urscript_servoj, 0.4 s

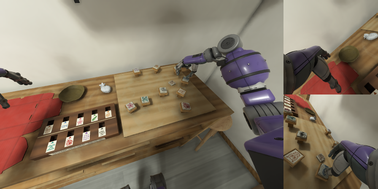R joints 59 51 1 86 78 -84 -42, 539 -381 880, 7 6 -100, 73 68 9, 39, tips 16 21 124, 23 75 126, 7 76 126, -10 40 66. L joints 67 51 -3 101 57 -93 2, 547 375 953, 0 0 -100, -99 17 0, 96, tips 15 12 123, 21 -106 124, 4 -106 125, -13 -107 122. Torso joints 355. Base. Head -16 50. Camera 179 -20 1230, 62 -18 -77, -28 -96 0
servoj([1.0290, 0.8860, 0.0164, 1.4982, 1.3699, -1.4709, -0.7251]) # right
rq_move(150) # right
set_thumb([0.016, 0.021, 0.124]) # right
set_index([0.023, 0.075, 0.126]) # right
set_middle([0.007, 0.076, 0.126]) # right
set_ring([-0.010, 0.040, 0.066]) # right
servoj([1.1778, 0.8919, -0.0473, 1.7548, 0.9957, -1.6214, 0.0421]) # left
rq_move(0) # left
set_thumb([0.015, 0.012, 0.123]) # left
set_index([0.021, -0.106, 0.124]) # left
set_middle([0.004, -0.106, 0.125]) # left
set_ring([-0.013, -0.107, 0.122]) # left
set_torso([0.355])
set_base([0.000, 0.000, 0.0000])
set_head([-0.2857, 0.8739])

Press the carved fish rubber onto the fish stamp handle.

servoj([1.0154, 0.8781, 0.0194, 1.4908, 1.3735, -1.4614, -0.7379]) # right
rq_move(137) # right
set_thumb([0.015, 0.015, 0.125]) # right
set_index([0.023, 0.076, 0.125]) # right
servoj([1.1864, 0.8892, -0.0536, 1.7513, 0.9929, -1.6241, 0.0428]) # left
set_base([0.000, 0.000, 0.0002])
